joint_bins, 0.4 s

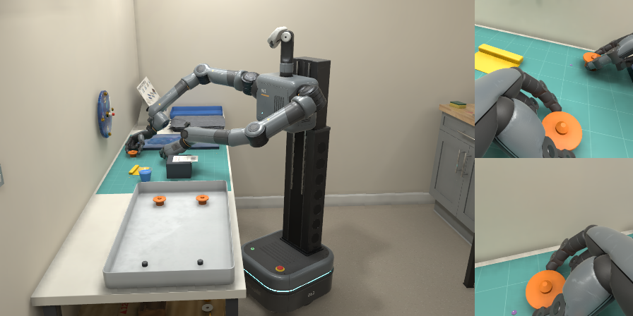R joints 73 84 -110 73 -114 7 -66, 650 -492 24, 54 42 -73, 53 -84 -9, 32, tips 17 10 124, 26 74 125, 6 44 71, -13 40 63. L joints 63 0 -64 56 -139 37 -97, 528 -328 23, -14 -68 -72, -99 11 9, 32, tips 17 -10 123, 26 -74 125, 6 -44 70, -13 -40 63. Torso joints 604. Base. Camera 1437 1555 764, -54 -77 -34, -82 58 0

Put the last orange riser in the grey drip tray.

139 132 118 132 143 128 116 47 128 128 128 128 128 128 128 128 128 128 129 127 131 131 129 135 129 134 131 46 128 128 128 128 128 128 128 128 128 128 128 128 128 128 128 128
